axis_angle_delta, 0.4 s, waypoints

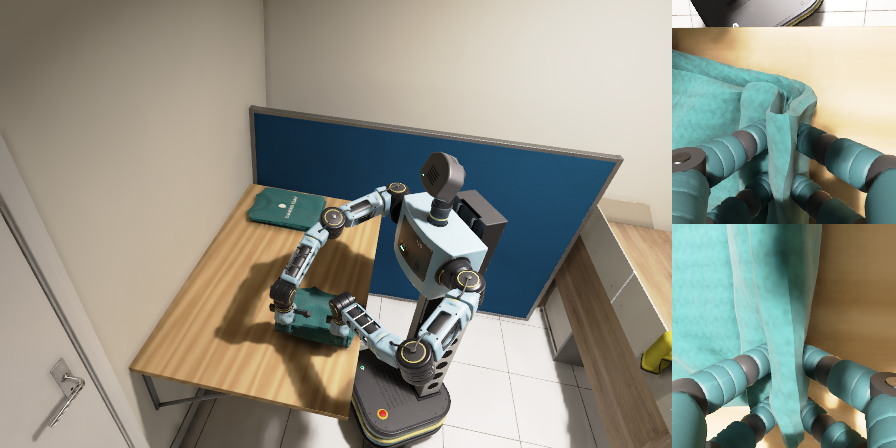R 543 -38 57, -9 -16 -98, 49 85 -18, 4, tips 20 -8 130, 19 12 130, -19 12 131, -19 -7 132. L 377 60 56, -10 -16 -98, 50 85 -18, 5, tips 17 10 129, 19 -11 131, -19 -10 132, -19 9 131. Base. Camera 767 847 1259, -31 -72 -62, -94 33 8

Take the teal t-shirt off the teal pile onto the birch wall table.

right position: 0.3 0.5 -0.7; rotation: 0.59 -0.80 -0.08 0.9; gripper: 0.0; thumb: -0.1 2.7 -1.8; index: 0.0 -3.9 -2.9; middle: 0.0 -4.2 -3.2; ring: 0.0 4.2 -3.6
left position: 0.2 0.3 -0.8; rotation: 0.74 -0.55 0.39 0.6; gripper: 0.0; thumb: 0.1 -2.7 -1.7; index: 0.0 4.2 -3.4; middle: 0.0 4.2 -3.6; ring: 0.0 -4.1 -3.3
base: 0.0 0.0 0.0
